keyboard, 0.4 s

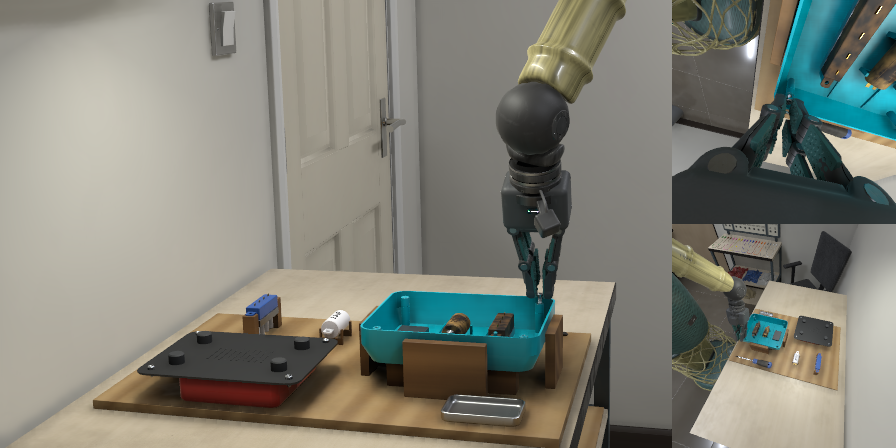R 253 370 1383, 10 94 33, -96 0 30, 8. Base. Camera 1339, -1 20 98, 100 4 0

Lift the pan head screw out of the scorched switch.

> f3 x8
